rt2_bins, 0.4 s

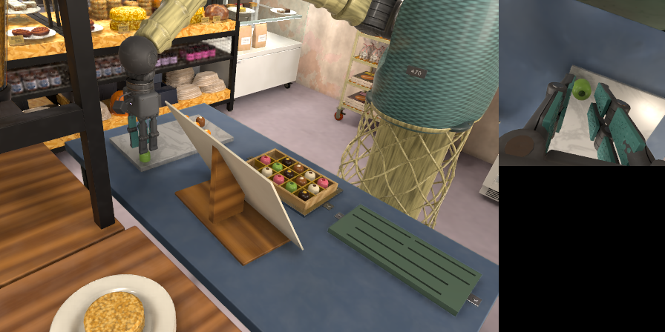R 913 -447 71, 1 1 -100, -12 -99 -1, 29. Camera 1456 272 586, -69 -48 -54, -61 78 10

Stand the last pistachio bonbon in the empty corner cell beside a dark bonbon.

0 128 128 117 128 128 128 182
